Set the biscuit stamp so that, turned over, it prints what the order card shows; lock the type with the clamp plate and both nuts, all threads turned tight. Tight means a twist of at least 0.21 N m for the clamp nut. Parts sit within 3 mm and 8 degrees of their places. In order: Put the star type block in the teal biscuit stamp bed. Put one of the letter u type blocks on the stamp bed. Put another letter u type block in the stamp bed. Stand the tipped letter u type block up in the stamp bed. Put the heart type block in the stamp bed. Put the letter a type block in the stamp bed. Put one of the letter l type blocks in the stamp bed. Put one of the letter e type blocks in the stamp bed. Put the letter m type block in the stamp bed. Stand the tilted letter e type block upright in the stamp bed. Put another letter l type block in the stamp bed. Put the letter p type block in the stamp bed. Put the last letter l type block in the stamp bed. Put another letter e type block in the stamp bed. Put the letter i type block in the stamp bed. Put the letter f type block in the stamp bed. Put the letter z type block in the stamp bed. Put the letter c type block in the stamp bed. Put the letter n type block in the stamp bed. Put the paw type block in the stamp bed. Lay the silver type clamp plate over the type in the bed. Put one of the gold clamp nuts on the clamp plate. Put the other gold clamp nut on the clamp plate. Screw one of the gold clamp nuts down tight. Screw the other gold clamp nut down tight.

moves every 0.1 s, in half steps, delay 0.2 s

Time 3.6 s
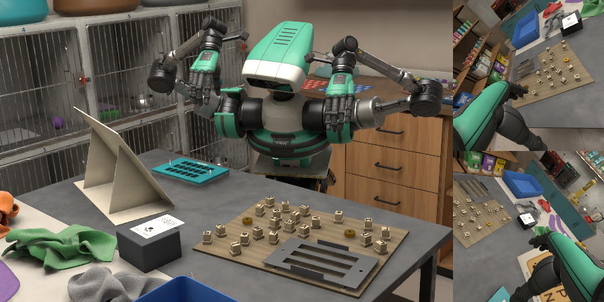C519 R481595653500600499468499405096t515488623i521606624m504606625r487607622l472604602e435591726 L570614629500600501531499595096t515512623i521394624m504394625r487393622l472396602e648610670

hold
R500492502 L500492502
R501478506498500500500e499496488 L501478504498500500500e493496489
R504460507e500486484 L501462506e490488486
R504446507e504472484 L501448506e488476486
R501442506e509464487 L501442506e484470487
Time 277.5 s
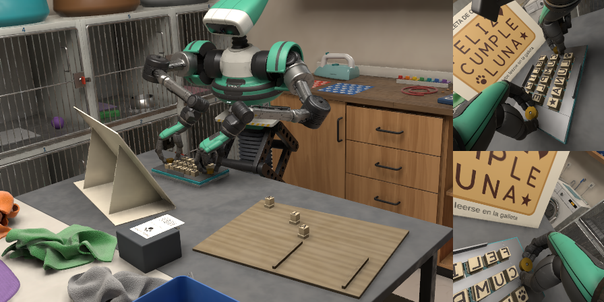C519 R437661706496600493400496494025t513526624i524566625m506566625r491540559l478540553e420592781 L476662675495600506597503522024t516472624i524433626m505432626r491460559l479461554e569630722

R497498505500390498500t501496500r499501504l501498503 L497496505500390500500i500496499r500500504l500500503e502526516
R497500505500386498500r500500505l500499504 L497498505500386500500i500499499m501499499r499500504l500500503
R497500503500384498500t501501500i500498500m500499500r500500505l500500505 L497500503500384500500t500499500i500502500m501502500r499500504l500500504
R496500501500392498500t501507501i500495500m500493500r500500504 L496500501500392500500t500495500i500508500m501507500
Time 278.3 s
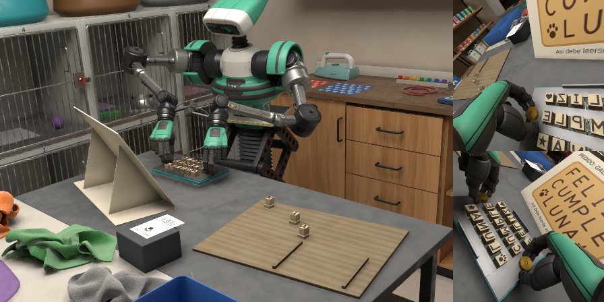C519 R436661708505600496492497400023t515529625i524567626m506566626r490540566l479539560e397586804 L475662675493600495493504600023t515473624i524435625m506435626r490460566l478461560e556639725

R500498502500494498500t501515495i498492497m500492497r500500497l501500497 L500498502501494498500t501489497i499506498m500506497r500500498l501500498
R500498502500506498500t502516494 L502500501500506498500t501482494i499511497m499511495r500500497
R502500501500536500500t502516495i499491497m499491497r500500497l501501497e499516496 L502500501500536500500t502480493i499511497m499512495l501499497
R502498501500568500500r500500497l501500497 L502498501500568500500t501486496i499507498m499509497r500500497l501499497e567490497
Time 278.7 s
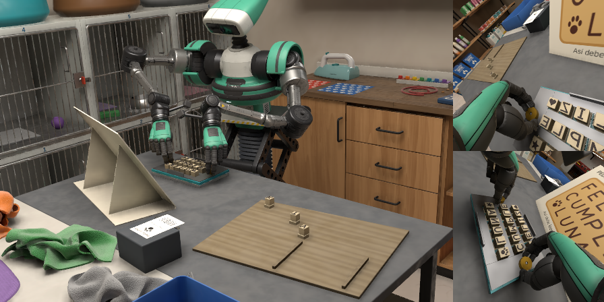C519 R436661707507600496502496400020t515531624i524566625m507565625r490540564l479539557e396587805 L475662675494600494482504598020t516471624i524436625m507436625r490460564l479461559e552639726

R504498499500592502500t502517495i499489497r500500497e522516463 L504498501500592500500t500486496i499508498r500500497
R504498499500606502500t503519494m500491497r500500497l500500498 L504498499500606500500t500484495i498509497m500510496r500500497l500500498
R503498497499614502500t503522493i498488497m500490496r500500497l500500498 L504500499500614500500t500481494i498510497m500511495r500500497l500500498
R503498497499614502500i498489497l500501498 L504498499500616502500l500500498
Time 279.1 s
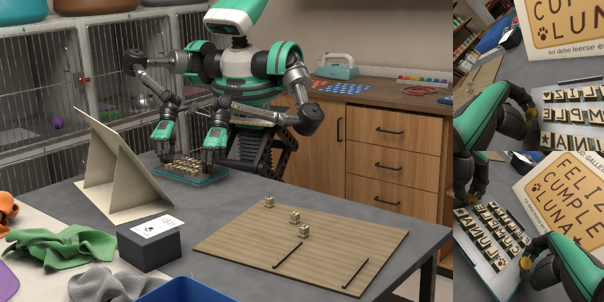C519 R436661707505600494457497410019t514531624i524565625m506563625r491540561l480539555e398589802 L475662675493600498528504596019t517470624i524436625m506436626r490460562l479460556e562638725

R503498495500614502500r500501498l500501498 L504498499500614502500i498511497r500499497l500499498
R503498495500612502500 L503498497500612502500t499483494m500512495l500499498
R503498497501600504500t505521493i498492497m500493497r499501498l500501499e587514438 L501498498500600502500
R501498498500560502500 L502498500501562504500
